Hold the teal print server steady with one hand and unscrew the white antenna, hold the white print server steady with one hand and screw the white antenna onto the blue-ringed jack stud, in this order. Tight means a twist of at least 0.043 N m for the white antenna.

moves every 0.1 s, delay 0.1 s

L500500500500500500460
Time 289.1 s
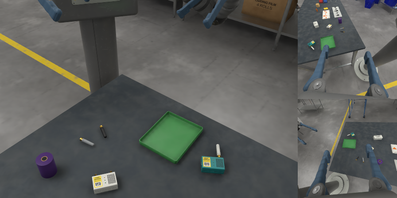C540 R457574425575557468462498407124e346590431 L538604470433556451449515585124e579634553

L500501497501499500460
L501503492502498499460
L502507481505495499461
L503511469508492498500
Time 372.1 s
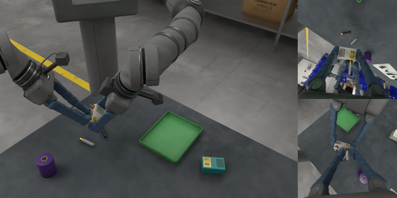C540 R462633386559580508531487406018e354570425 L468638391450583526485522404058e532590451

R500500500454439493500
R500500500455439494500
R500500500457442494483
R500500500468457496500
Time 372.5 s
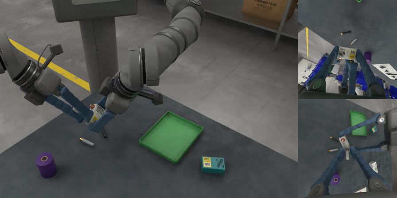C540 R462633386560580508576446465018e353572426 L468638391450583526485522404058e532590451

R500500500482475498500
hold
hold
hold
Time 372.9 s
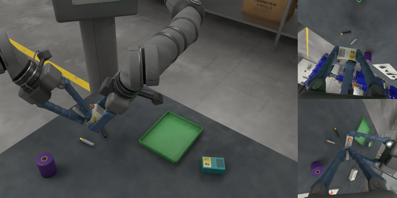C540 R462633386559580509579440512009e353573426 L468638391450583526485522404058e532590451

hold
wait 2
R500500500514519502500
R500500500529539504500e500495500
R500500500541555506500e500493500
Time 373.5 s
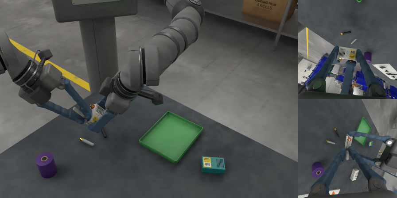C540 R462633386559580509580440500009e354573425 L468638391450583526485522404058e532590451

R500500500544560506500e500493500
R500500500545561506500e500494500
R500500500545561506500
R500500500545561506500
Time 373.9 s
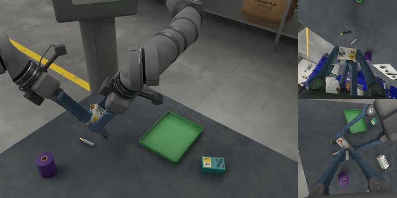C540 R462633386559580509557466425009e354570425 L468638391451583526485522404058e532590451

R500500500545561507500
R500500500546562507500
R500500500546562507500e502491500
R500500500545562506500e502490500
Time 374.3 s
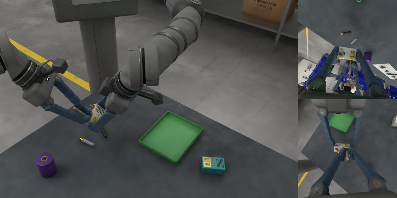C540 R462633386559580509492516402009e354569425 L468638391450583526485522404058e532590451

R500500500545561506500e502489500
R500500500545561507500
R500500500546561507500
R500500500546561507500
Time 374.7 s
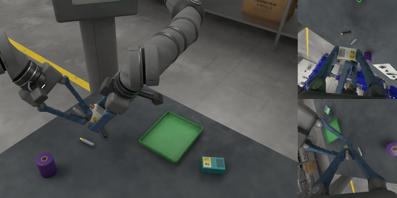C540 R462633386560580509434555449009e355565425 L468638391450583526485522404058e532590451

R500500500545561507500
R500500500545561507500
R500500500545561507500e504486500
R500500500546561506500e505485500
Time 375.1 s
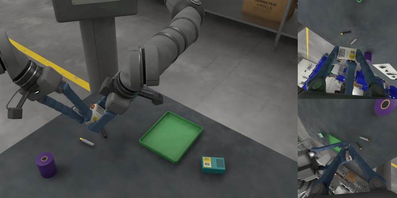C540 R462633386559580508423554534009e356562425 L468638391450583526485522404058e532590451

R500500500546561506500e505484501
R500500500546561507500e506485501
R500500500546561507500
R500500500545561507500
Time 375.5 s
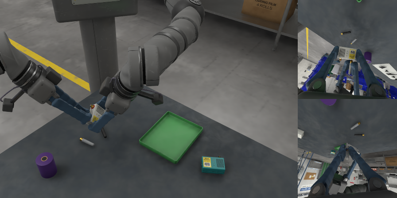C540 R462633386560580509468513594009e357558426 L468638391450583526485522404058e532590451

R500500500543558507510
R500500500532543505508
R500500500518524503500
R500500500507509501500
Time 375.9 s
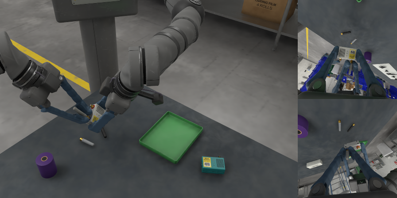C540 R462633386560580509528469591009e359553426 L468638391450583526485522404058e532590451

hold
hold
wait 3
R500500500485481498500
R500500500471461496500
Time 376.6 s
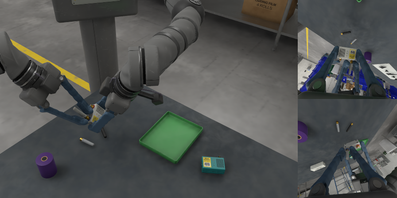C540 R462633386559580509532467589017e360552426 L468638391450583526485522404058e532590451

R500500500459445494500
R500501500456441494500
R500500500455440493500
R500500500454439493500
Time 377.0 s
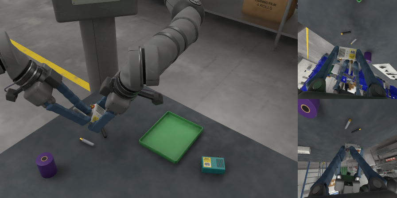C540 R462633386559580509482503598017e358556426 L468638391450583526485522404058e532590451

R500500500454439493500
R500500500454439494500e496510500
R500500500454439494500e498509500
R500500500454439494500e498509500
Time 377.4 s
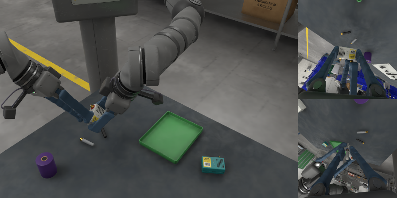C540 R462633386560580508428549550017e356562426 L468638391450583526485522404058e532590451

R500500500455439493500e497511500
R500500500455439493500
R500500500455439494500
R500500500454439494500
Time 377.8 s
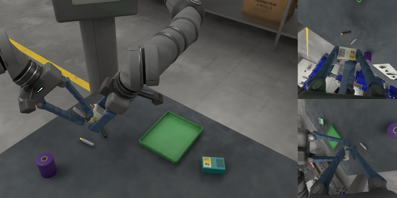C540 R462633386560580509427558465017e355565425 L468638391450583526485522404058e532590451

R500500500454439494500
R500501500455439493500
R500500500455438493500
R500501500455439493500e499506500
